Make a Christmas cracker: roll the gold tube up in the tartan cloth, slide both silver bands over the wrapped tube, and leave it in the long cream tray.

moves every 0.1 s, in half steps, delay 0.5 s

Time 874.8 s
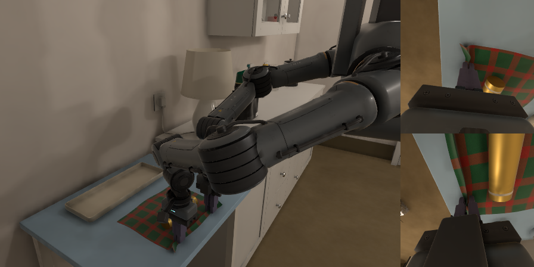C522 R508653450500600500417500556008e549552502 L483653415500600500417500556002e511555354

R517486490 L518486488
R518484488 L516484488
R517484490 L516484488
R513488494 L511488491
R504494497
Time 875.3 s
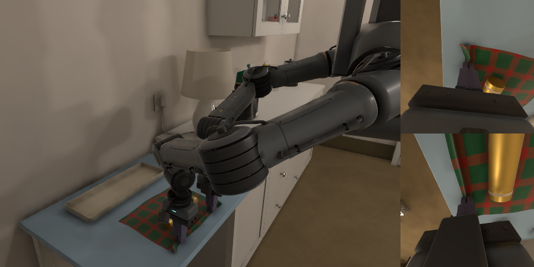C522 R509653450500600500417500556002e549552502 L485653414500600500417500556002e511555353

hold
L500500500
hold
hold
hold
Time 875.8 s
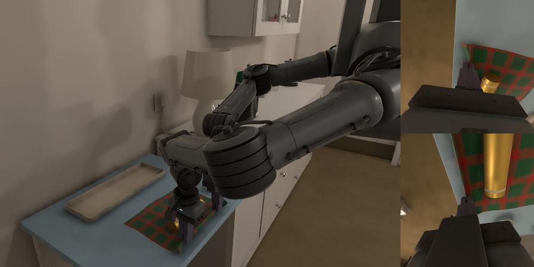C522 R513649447500600499417500556002e548550504 L489649411500600500417500556002e513553348

R495490505 L493490505
R488480513 L487478510
R477474519 L480472518e486476516
R473472521 L473472521e481468524
R469474522 L467476520e482476528
R467480522 L467480522e484486532
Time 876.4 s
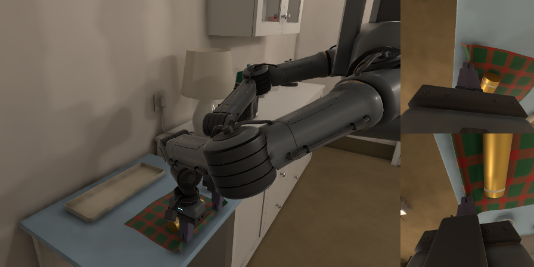C522 R513649447500600500417500556002e548550504 L489649411500600500417500556002e513553348

R465486524 L465488524
R463494526 L463494526
R463500526 L463500524
R465504524 L465504522
R469506520 L469506520
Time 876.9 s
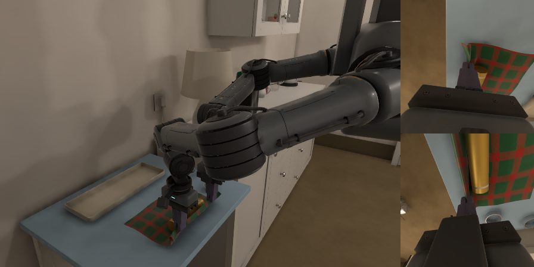C522 R507642452500600499417500556002e548546506 L483642416500600500417500556002e509548353

R476508517 L474506517
R478506515 L478506513
R482504512 L482504512
R491502507 L489502507
L498500502500500502500
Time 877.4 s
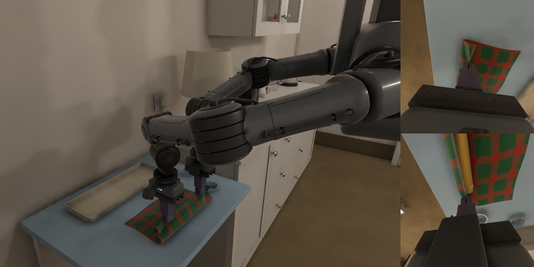C522 R497641458500600499417500556002e547544505 L473641422501600500417500556002e506547363

hold
hold
hold
R500500500500500500513 L498500500500500500513
hold
